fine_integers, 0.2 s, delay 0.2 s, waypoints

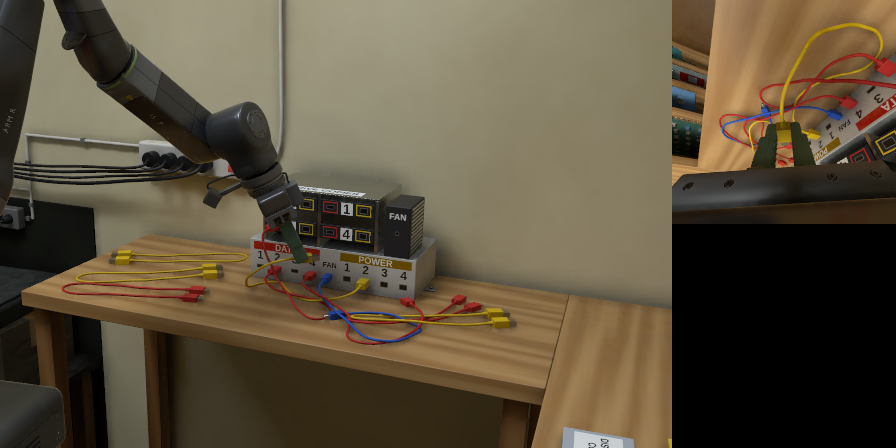R 462 -387 104, 16 -40 -90, 93 37 0, 16. Camera -706 -683 494, 94 19 -27, 20 -98 2
46154,-38672,10447,15426,22860,-3478,1590

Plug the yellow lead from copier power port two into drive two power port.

48932,-37067,12410,8853,25709,-2008,0
